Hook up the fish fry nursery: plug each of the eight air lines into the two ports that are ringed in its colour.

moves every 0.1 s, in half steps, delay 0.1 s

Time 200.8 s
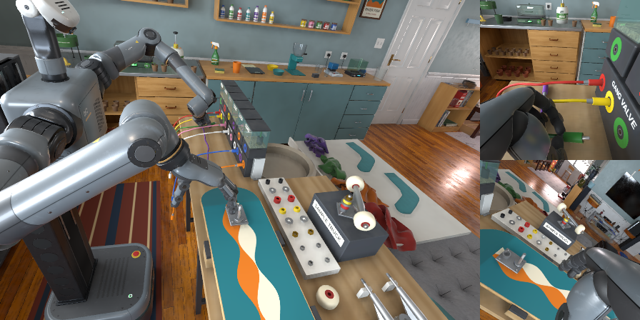C534 R490599353500600500598500521096t517487622i529606623m506607625r482607621e398592309 L476654550551582525560487421000t515462608i524447610m506456568r487458560e407560548

hold
L519500508498494497500
L537496514493490495500
L537496514495490497500
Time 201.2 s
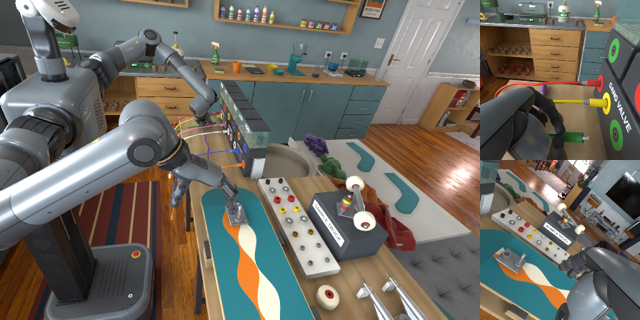C534 R490599353500600500598500521096t517487622i529606623m506607625r482607621e398592309 L479654551551582526562485423000t515462608i524447610m506456568r487458560e407561548

L526498510496494498500
L518500506m500500499
L511502504
L508502504
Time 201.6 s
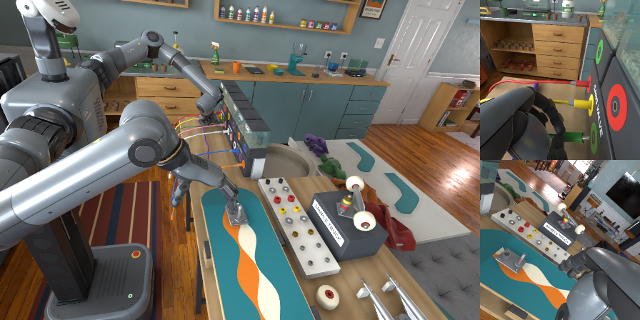C534 R490599353500600500598500521096t517487622i529606623m506607625r482607621e398592309 L484653553551582525565483426000t515462608i524447610m506456567r487458560e410562546

L510500503
L506492501
L502486499
L502482499
